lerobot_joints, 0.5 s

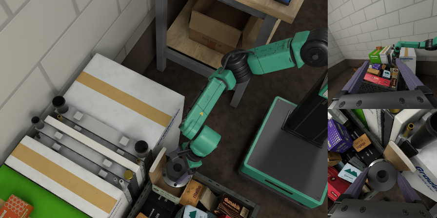R joints 21 51 -8 82 -143 80 43, 516 -421 694, 32 -25 -91, -69 -72 -5, 74. L joints 3 47 11 121 -65 59 -55, 416 97 1013, 40 -91 -11, -92 -39 -11, 80. Torso joints 609. Camera 818 -305 1878, -37 -20 -91, -49 87 1
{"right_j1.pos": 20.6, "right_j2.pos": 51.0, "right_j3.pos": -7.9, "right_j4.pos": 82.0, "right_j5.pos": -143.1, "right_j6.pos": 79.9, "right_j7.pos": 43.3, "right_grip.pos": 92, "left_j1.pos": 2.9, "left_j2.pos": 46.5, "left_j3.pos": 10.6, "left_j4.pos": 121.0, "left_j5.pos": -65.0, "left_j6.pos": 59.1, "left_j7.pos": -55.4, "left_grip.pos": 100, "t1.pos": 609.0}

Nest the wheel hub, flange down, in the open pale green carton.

{"right_j1.pos": 21.0, "right_j2.pos": 47.2, "right_j3.pos": -9.6, "right_j4.pos": 75.1, "right_j5.pos": -146.4, "right_j6.pos": 73.5, "right_j7.pos": 41.4, "right_grip.pos": 79, "left_j1.pos": 2.2, "left_j2.pos": 46.2, "left_j3.pos": 11.1, "left_j4.pos": 121.2, "left_j5.pos": -64.9, "left_j6.pos": 59.3, "left_j7.pos": -55.7, "left_grip.pos": 100, "t1.pos": 610.4}
